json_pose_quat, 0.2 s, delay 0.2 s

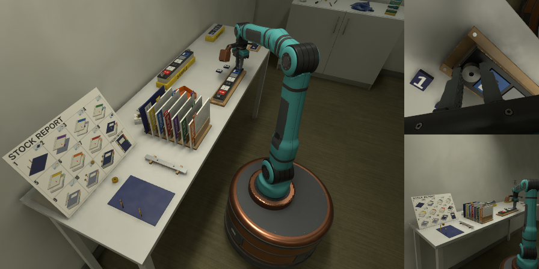R 414 -517 54, 0 0 -100, -74 67 0, 24. Camera 184 938 873, 22 -68 -70, -95 -31 1
{"arm": {"position": [0.414, -0.517, 0.054], "rotation": [0.002, 0.407, -0.914, 0.001], "gripper": 0.024}}

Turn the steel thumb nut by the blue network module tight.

{"arm": {"position": [0.414, -0.516, 0.054], "rotation": [0.002, 0.324, -0.946, -0.001], "gripper": 0.000}}
